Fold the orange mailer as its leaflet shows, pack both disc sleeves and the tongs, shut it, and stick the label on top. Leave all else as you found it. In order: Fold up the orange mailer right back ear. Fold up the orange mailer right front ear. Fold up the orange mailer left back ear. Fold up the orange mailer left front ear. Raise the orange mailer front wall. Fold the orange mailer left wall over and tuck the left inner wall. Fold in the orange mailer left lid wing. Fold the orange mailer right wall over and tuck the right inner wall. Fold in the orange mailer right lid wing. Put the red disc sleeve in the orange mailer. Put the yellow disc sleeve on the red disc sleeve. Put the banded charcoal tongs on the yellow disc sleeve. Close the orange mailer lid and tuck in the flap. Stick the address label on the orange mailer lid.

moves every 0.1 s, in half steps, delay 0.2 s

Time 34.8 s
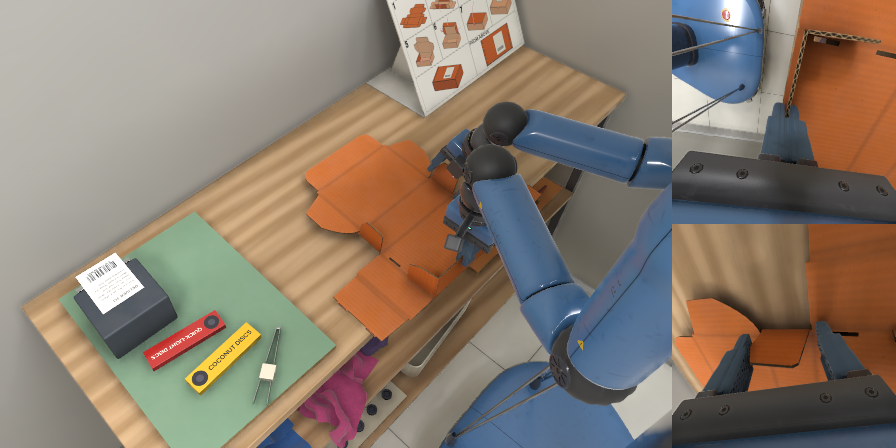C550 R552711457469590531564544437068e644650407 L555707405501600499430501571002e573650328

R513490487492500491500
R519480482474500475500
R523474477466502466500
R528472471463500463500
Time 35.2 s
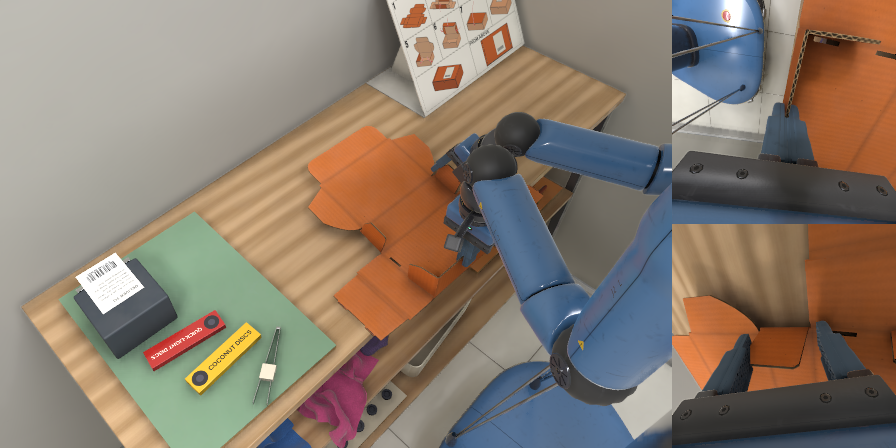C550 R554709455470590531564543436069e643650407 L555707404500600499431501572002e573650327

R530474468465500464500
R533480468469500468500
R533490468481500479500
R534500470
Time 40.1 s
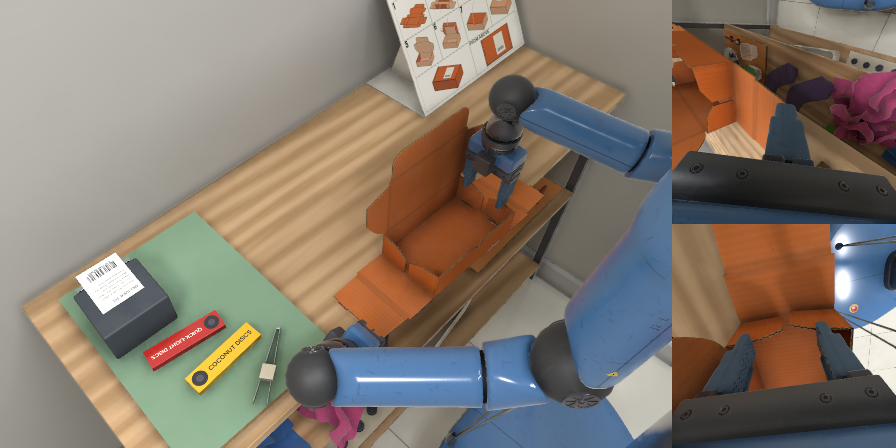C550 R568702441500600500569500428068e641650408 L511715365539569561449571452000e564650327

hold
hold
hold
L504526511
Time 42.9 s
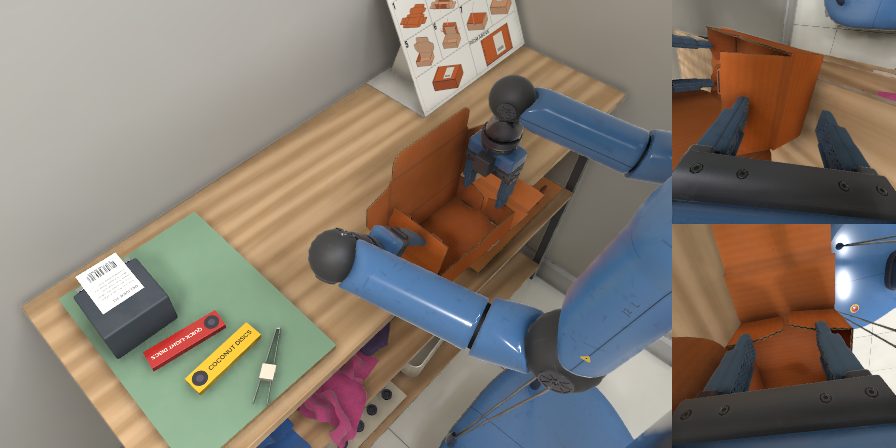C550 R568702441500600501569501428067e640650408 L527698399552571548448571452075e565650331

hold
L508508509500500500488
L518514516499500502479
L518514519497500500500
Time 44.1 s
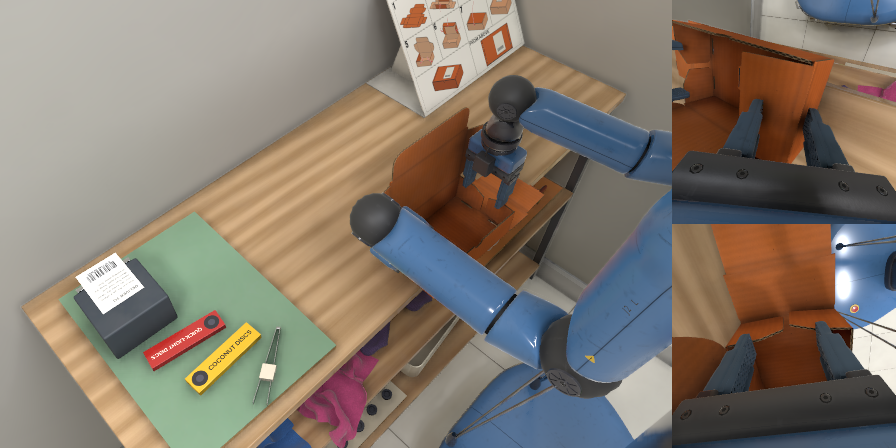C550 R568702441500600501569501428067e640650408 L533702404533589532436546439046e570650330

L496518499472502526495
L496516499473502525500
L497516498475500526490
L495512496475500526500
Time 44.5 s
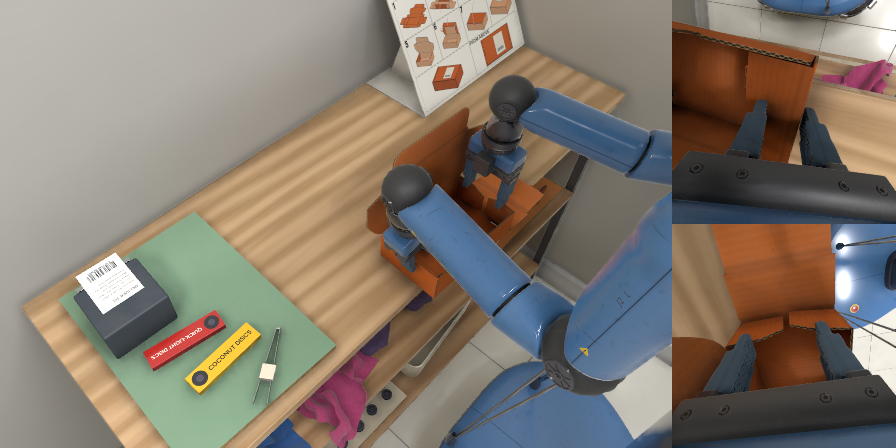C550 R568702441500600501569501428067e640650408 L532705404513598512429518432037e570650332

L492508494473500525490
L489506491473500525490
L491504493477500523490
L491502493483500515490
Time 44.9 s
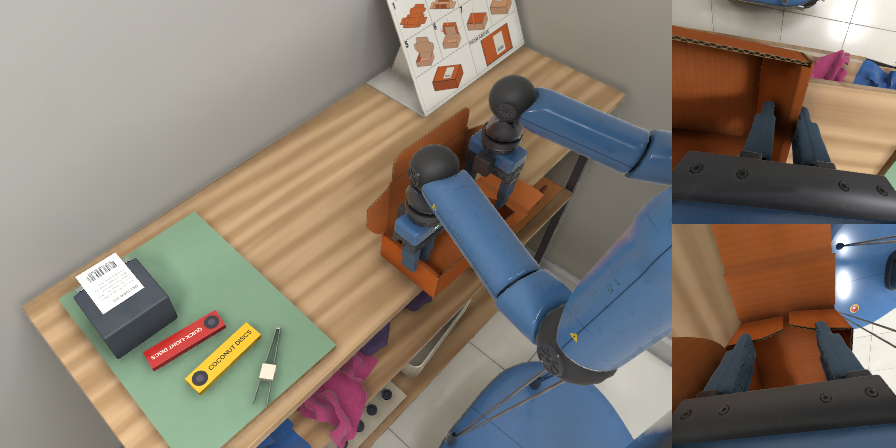C550 R568702441500600501569501428067e640650408 L531707402492599493428490431020e569650335

L491502493490500510490
hold
L491506493495498503500
L492506494504498495500
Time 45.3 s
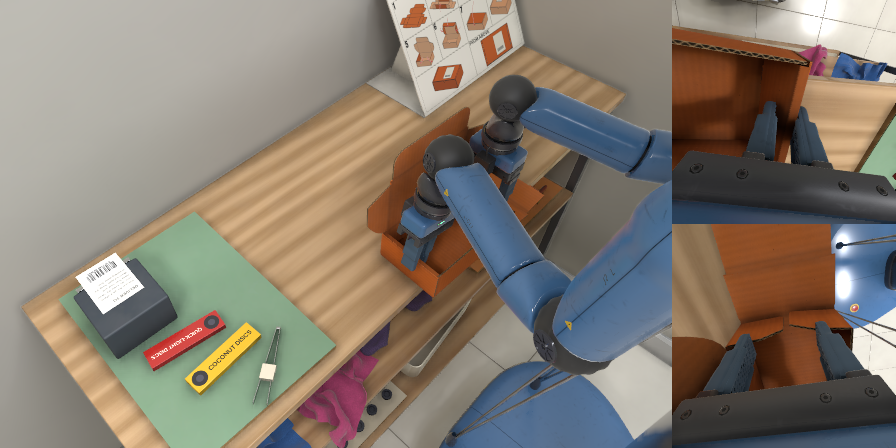C550 R568702441499600500569501428067e641650408 L530706402485598486429480433020e569650337

L494506495512498484500
L497504498519500479491
L498506499519500479492
L498506499510498487494
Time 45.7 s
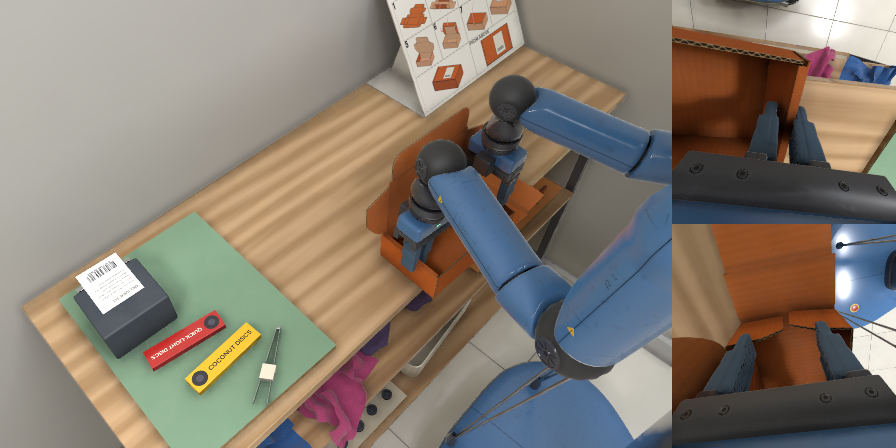C550 R568702441499600500569501428067e640650408 L530706402495600495427493432014e569650333

L500506500502498497495
hold
hold
hold
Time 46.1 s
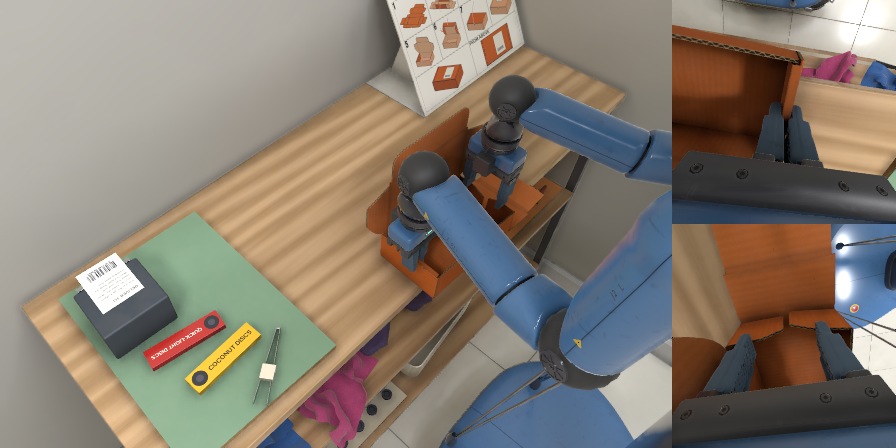C550 R568702441499600500569501428067e640650408 L530706402502600502427503431008e570650332

hold
L498508499491500508500
L497510498481500518500
L495512496474500523500
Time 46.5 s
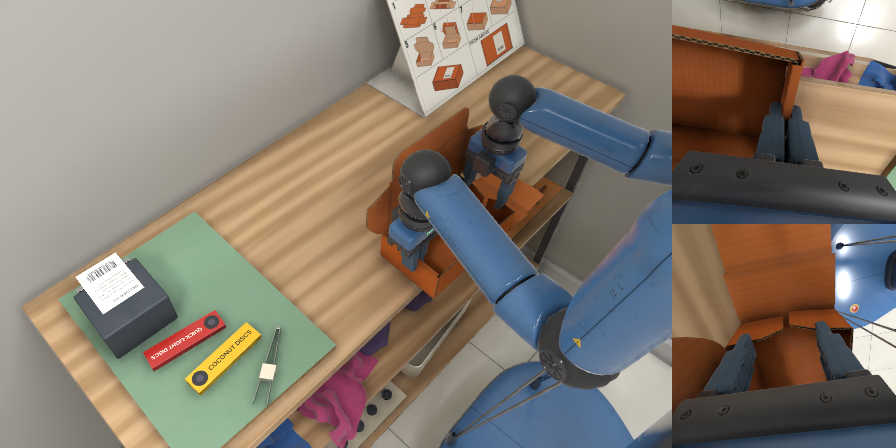C550 R568702441499600501569501428067e640650408 L530706402500600501427501431008e570650333

L495516496470500528500
L494518495470500528495
L494520495470500528494
L494522495472500526493
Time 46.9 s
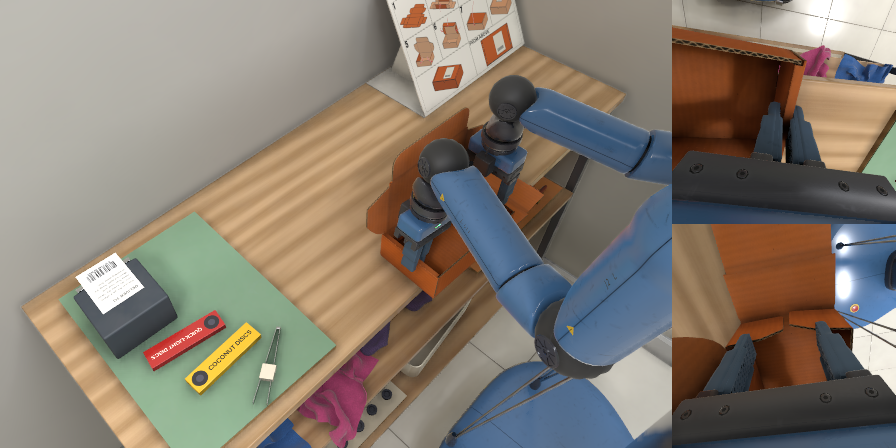C550 R568702441499600500569501428067e640650408 L530706401482597484429476433013e569649338

L492524494473498525492
L494524495477498520492
L494524495483500515518
L494520495488500508500
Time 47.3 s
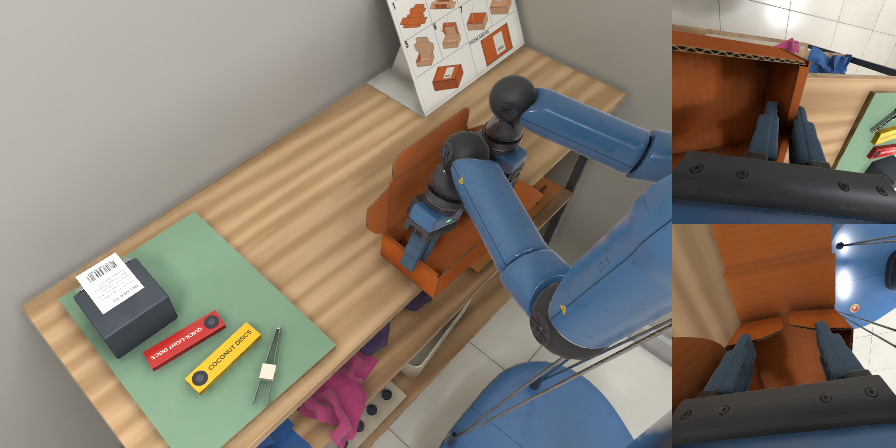C550 R568702441499600501569501428067e640650409 L529707401466589469436454438018e569648343

L494498501
L499490502
L502490501502500497500
L502492501505500494500
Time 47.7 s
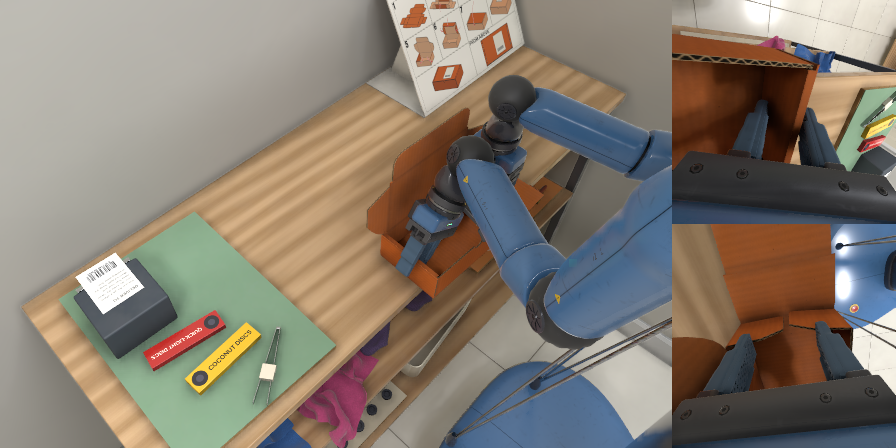C550 R568702441500600500569501428067e641650408 L528708400462585464438447442036e569648345

L499490502507500491500
L499486504514500486500
L499480504518500481500
L500470503520500478500
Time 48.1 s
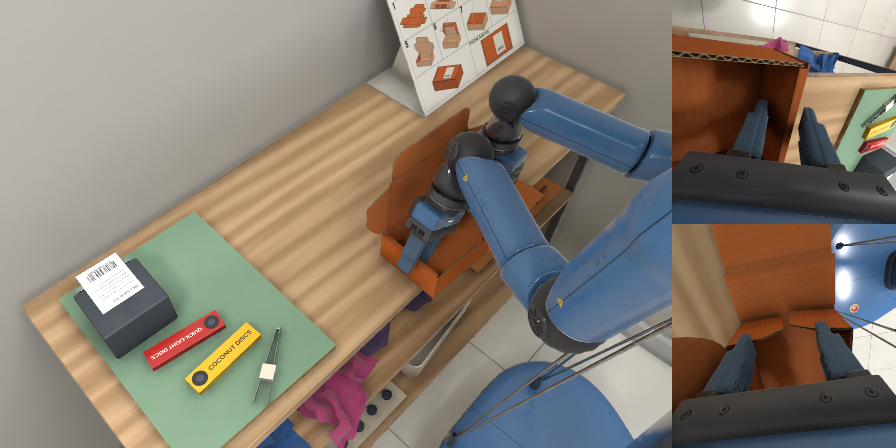C550 R568702441500600500569501428067e641650408 L529706400467589469435454439036e569649342

L502464504520498478500
L502476504514500486500
hold
L498502503
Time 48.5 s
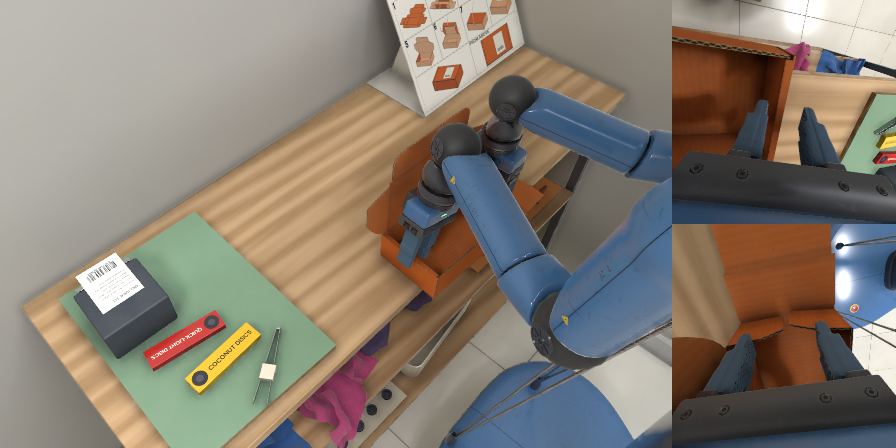C550 R568702441500600500569501428067e640650408 L529699401482597482430475433036e569649337

L498502503
hold
hold
R503496500 L477482487515522497514
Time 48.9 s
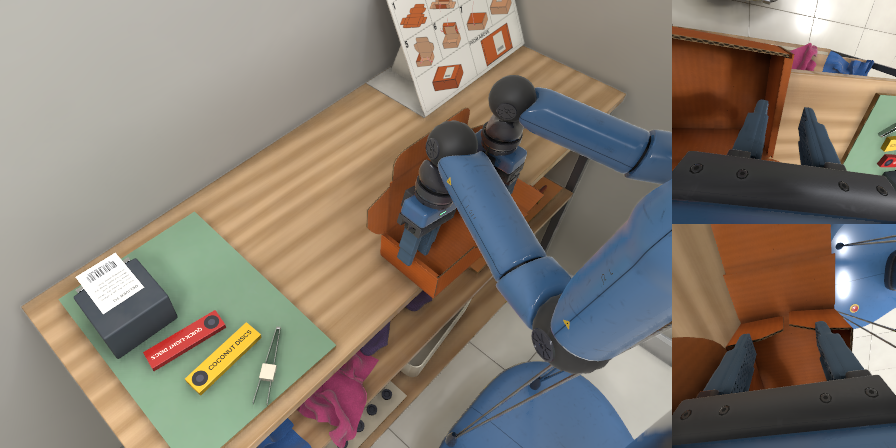C550 R568702441500600500569501428067e640650408 L529699401483597483429476433036e569649337

R504476495498500499483 L457464474532546492500
R504464475 L455466470537554491500
R513468449 L460474473537554491500
R517482430 L463480479537554491500
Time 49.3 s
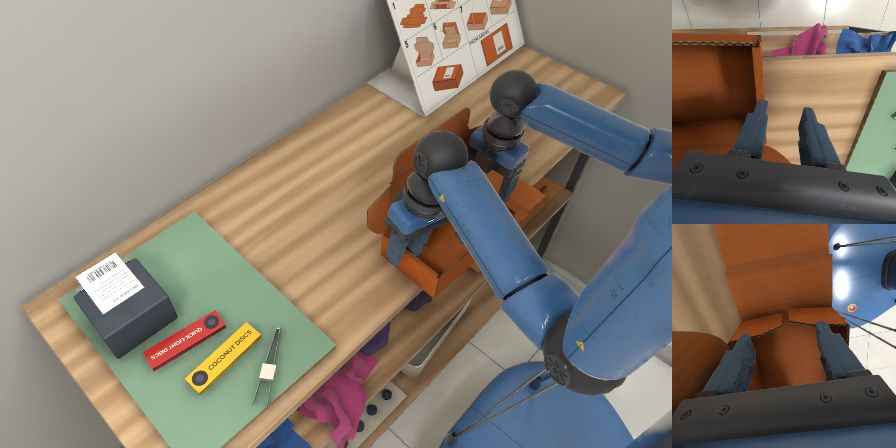C550 R568698439500600500569500428068e642650408 L522693397487599507413491452046e573650327

R518500425 L466484486537554491500
R515524443 L463490499537556491500
R509542463498502499460 L459496513537556491500
R502552484498502499460 L456500526536554493500
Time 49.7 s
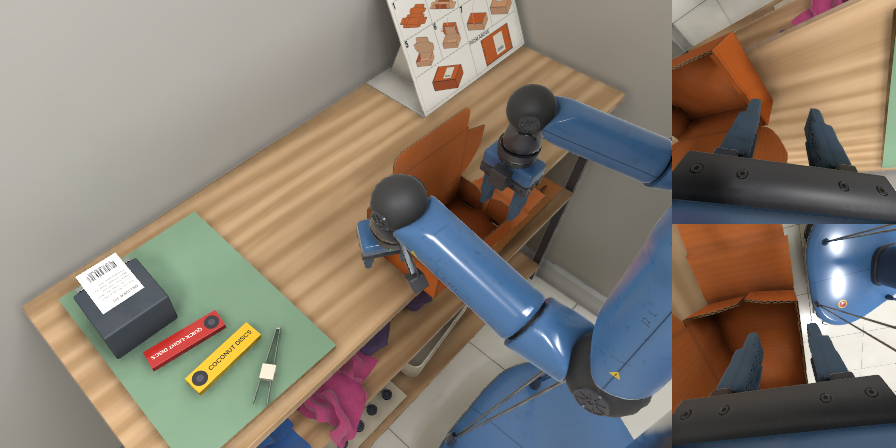C550 R572698424500600500569500428050e649650405 L514689394504593538401507492050e575650326

R501552496499500502464 L454504535537554491500
R500532500 L454504542537554491500
R500510500500500500500 L455504544537554491500
L459506542533550493500
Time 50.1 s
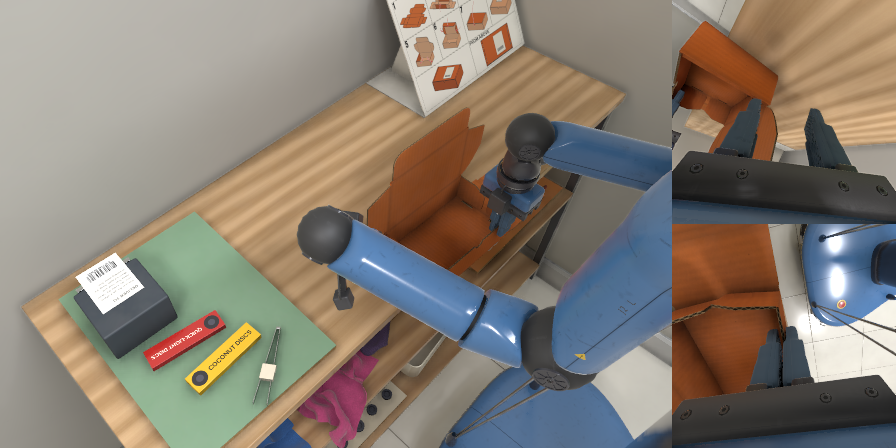C550 R573707422500600500569500428003e651650405 L504690402530577556407511536050e558649334

L465506541531546494500
L488512547527538495500
L524520560518526496500
L539520551510514497500
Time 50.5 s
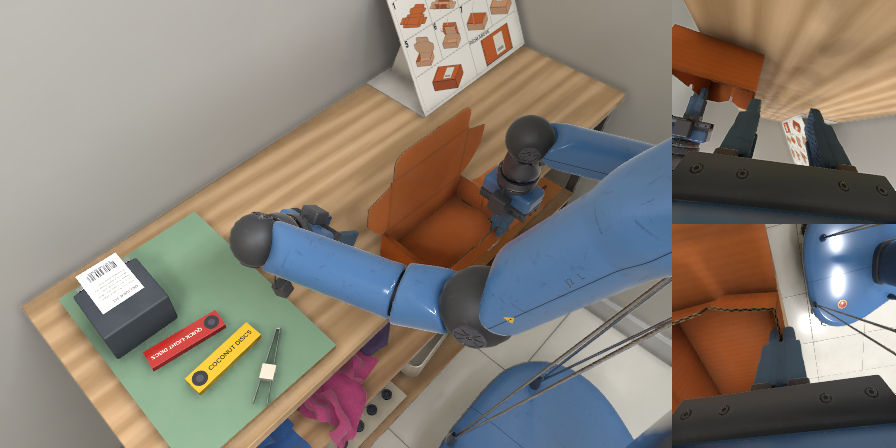C550 R572707422500600500569500427002e651650405 L497691412555561558426502568050e536641344

L523510526
hold
L500500497500500500500
hold
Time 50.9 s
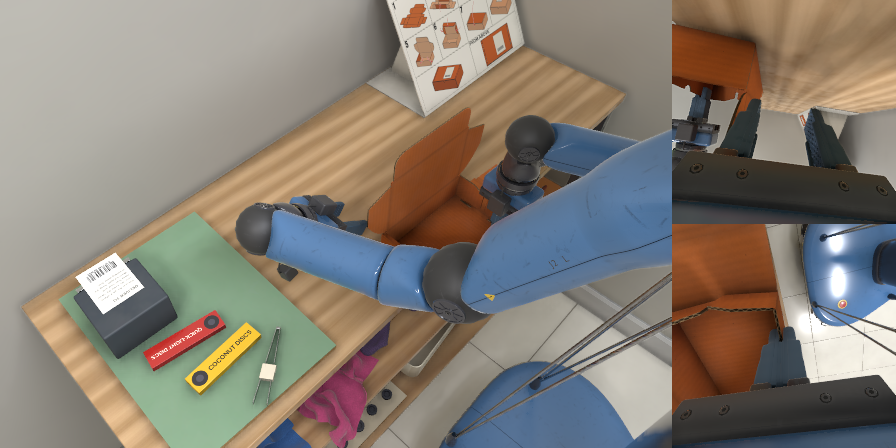C550 R572707422500600500569500428002e651650405 L503694419559558556431500572050e535639348

hold
hold
hold
L502500501
hold
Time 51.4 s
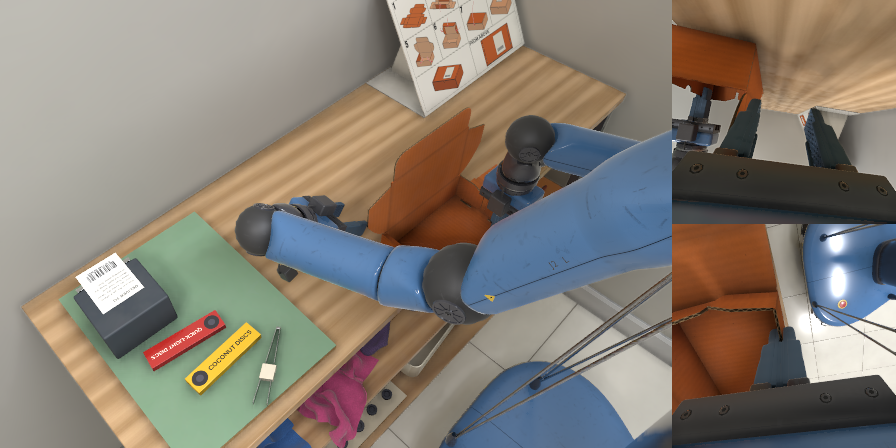C550 R572707422500600500569500428002e651650405 L502694418559557556431500572050e535639348

hold
hold
L510498485
L520498472
L528498471
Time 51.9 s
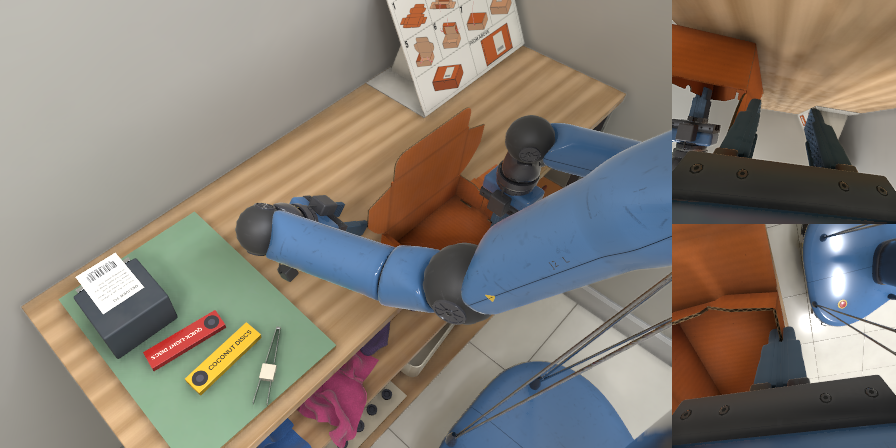C550 R572707422500600500569500428002e651650405 L503694418559558556431500572050e537640347

L530494478
L540486488
L547478499
L547476514
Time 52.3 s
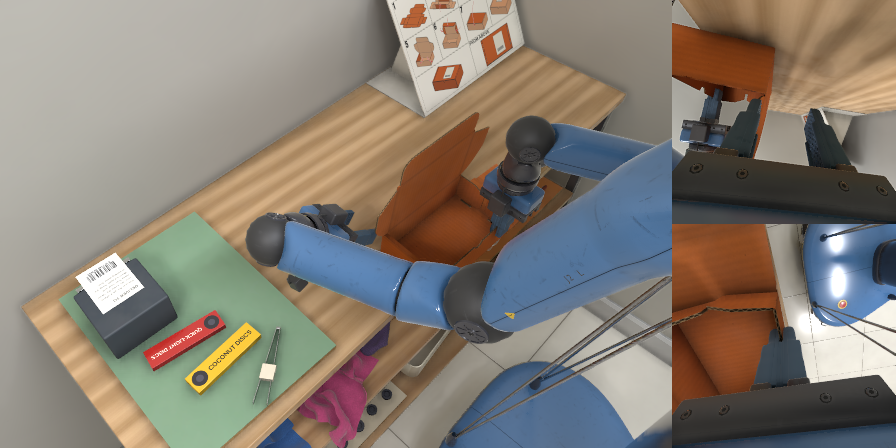C550 R573708422499600500569501428002e651650404 L509693412559558557431500572049e545644342

L546478526
L536486531
L526494531501500498500
L516498531
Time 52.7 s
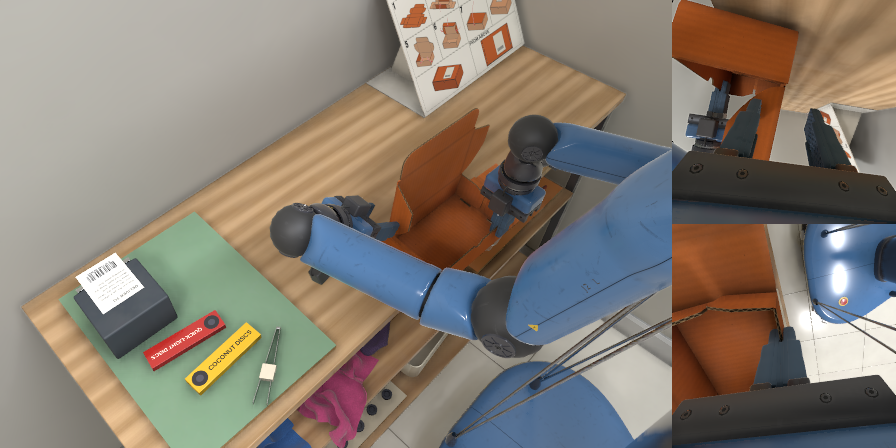C550 R573707422498600500568501427002e651650405 L518688415559558556431500572050e552646341

L510500529501500498460
L512500517500500500460
L514500501500500500460
L510500497500500500460
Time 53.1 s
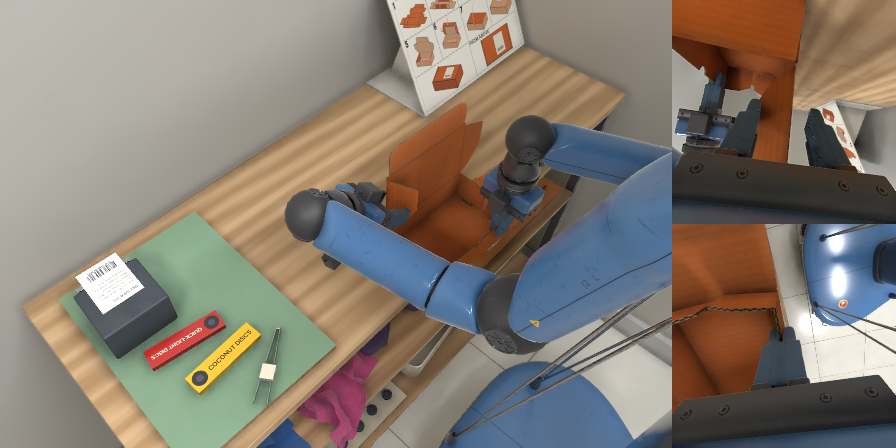C550 R573707422500600500568500427002e651650405 L522688421559557556431500573050e552646342

L503500500500498500468
hold
hold
R498502499
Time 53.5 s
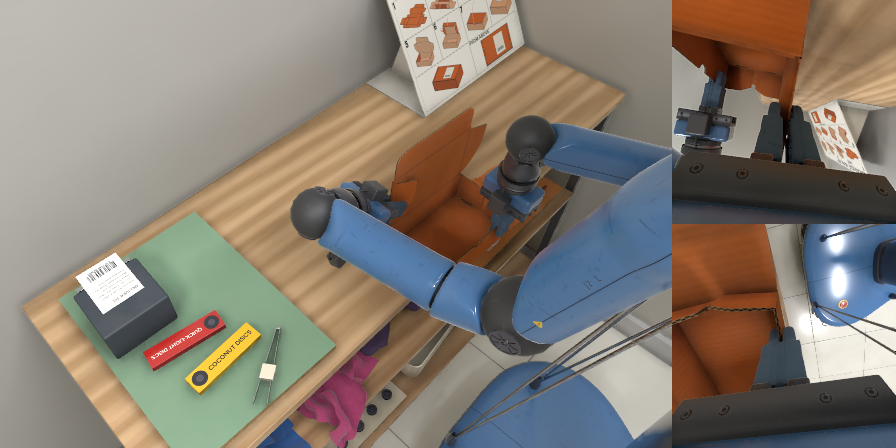C550 R573707422500600501568500427002e651650405 L524688420559558556431500573008e553647341

L499500504502498501540
L499500504502498501540
L499500504502496501540
L500500503500496500540
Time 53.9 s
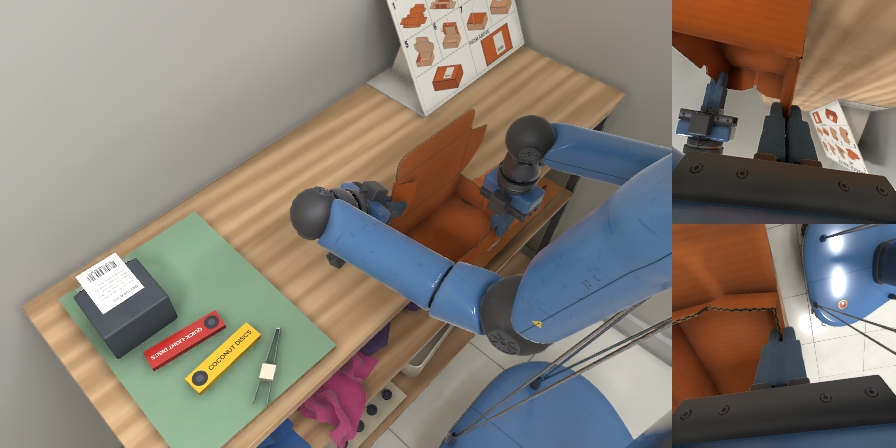C550 R573707422500600500568500427002e651650405 L524688420560558555432500573007e553647342

L500500503500496500540
L500500503502498501532
L499500502
hold
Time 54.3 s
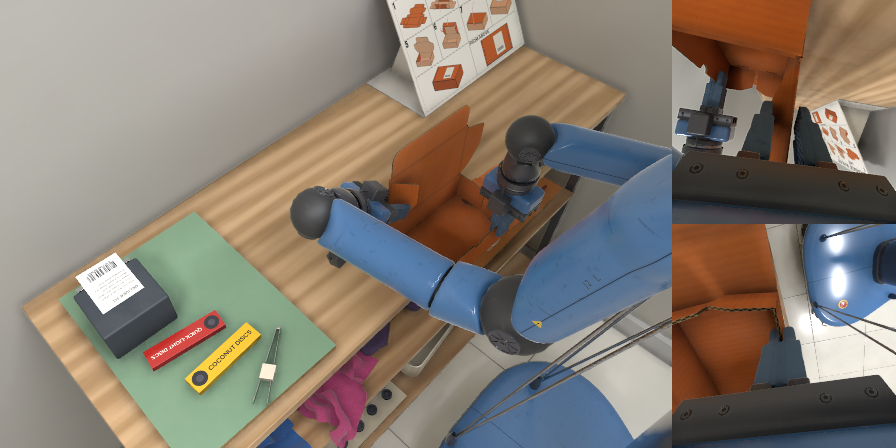C550 R573707422500600500568500427002e651650405 L524688421560558556431500573040e553647341

L497498498
L482484484
L466468468
L459462462
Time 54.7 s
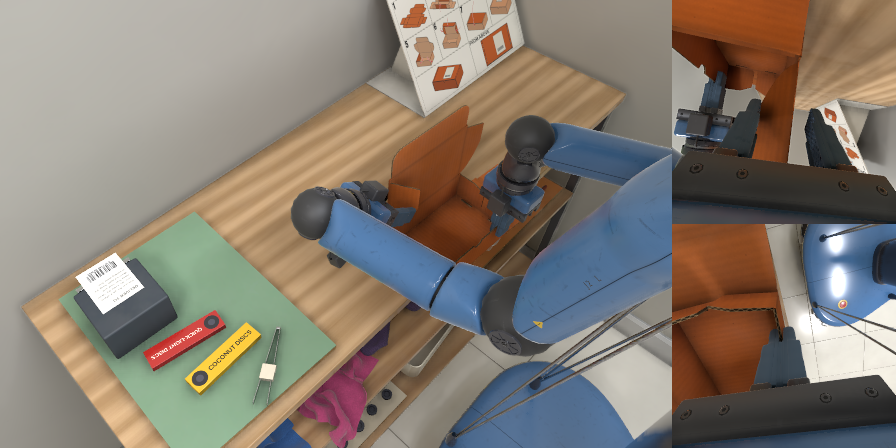C550 R573707422500600500568500427002e651650405 L523687420559558556431500573050e553647341

L463464463
L479478478
hold
hold
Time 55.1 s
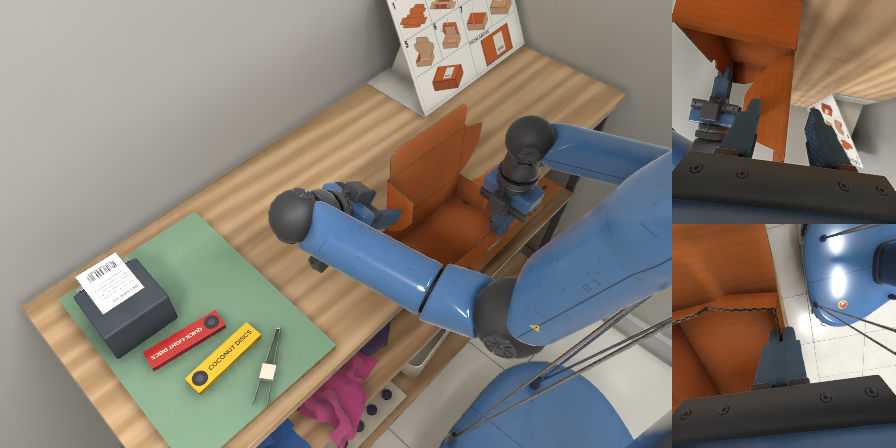C550 R572707422500600500569500427002e651650405 L515679412559558557431499572050e550646340

hold
hold
L520516468484500513484
L542532434469500529500
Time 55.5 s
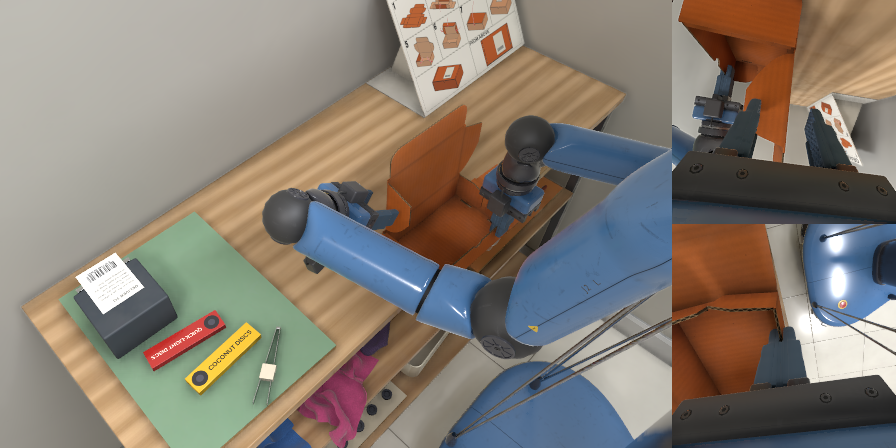C550 R572707422500600500569500427002e651650405 L515679412559558556431500573050e550646340

L552536421466500537500
L554536425466500537500
L558536446461500536500
L562536470459500539500
